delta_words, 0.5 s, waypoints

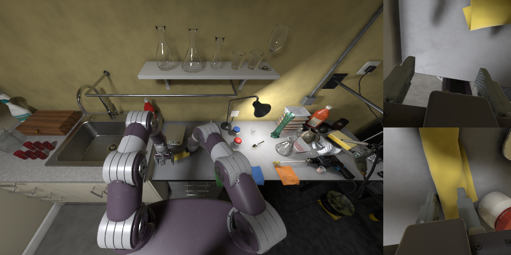R -9 859 513, -10 96 25, -36 -27 89, 30. L -178 810 405, 1 100 -10, 100 0 1, 92. Base. Head 0 48. Camera 1698, 0 74 67, 100 0 0

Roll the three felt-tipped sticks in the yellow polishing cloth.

R right 6 down 10 away 4 open 3 L left 1 down 1 away 1 tipaway 1 B500500500
